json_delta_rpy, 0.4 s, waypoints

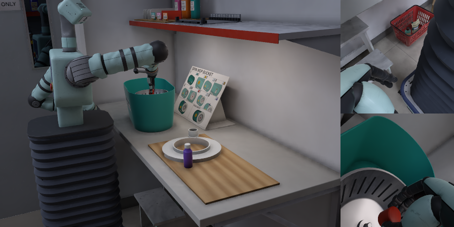R 410 90 1060, -1 -1 -100, 37 93 -2, 17, tips 13 24 104, 20 54 105, 5 53 105. L 87 244 769, -54 -35 -77, -84 22 49, 81, tips 13 10 103, 18 -89 104, 3 -90 105. Base. Camera -94 -1700 1501, 30 91 -29, 94 -33 -5

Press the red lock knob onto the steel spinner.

{"right": {"position": {"x": 0.4, "y": 1.2, "z": -37.2}, "rotation": {"roll": 0.8, "pitch": -0.2, "yaw": 2.3}, "grip": 0.03, "thumb": {"thumb_x": 0.8, "thumb_y": 13.7, "thumb_z": -4.7}, "index": {"index_x": -1.1, "index_y": -7.8, "index_z": -2.3}, "middle": {"middle_x": -0.1, "middle_y": -7.4, "middle_z": -2.9}}, "left": {"position": {"x": 0.0, "y": -0.4, "z": 0.2}, "rotation": {"roll": -0.3, "pitch": -0.2, "yaw": -0.5}}, "base": {"forward": 0.1, "left": -0.3, "turn_left": 0.0}}
